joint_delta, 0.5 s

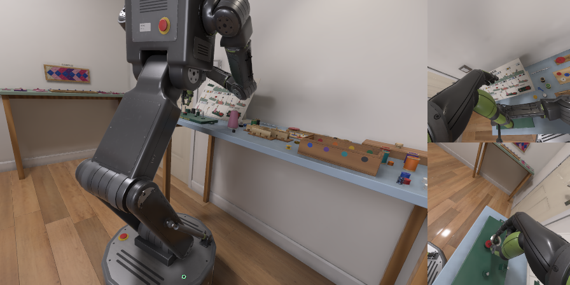R joints 47 0 -67 91 51 -70 1, 361 180 887, -11 3 -99, 26 97 0, 13, tips 15 26 124, 15 64 126, 7 44 67, -10 41 60, -21 40 55. L joints 142 10 -93 103 -76 86 -87, 357 -55 1259, 0 0 -100, -100 0 0, 96, tips 15 12 123, 21 -106 124, 4 -106 125, -13 -107 122, -28 -104 102. Torso joints 457. Base. Camera -575 -528 1005, 85 45 -28, 49 -87 9

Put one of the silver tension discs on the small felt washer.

R497500502489510505491487t500507499i501493498m500500501r500500500l500500500 B500500500
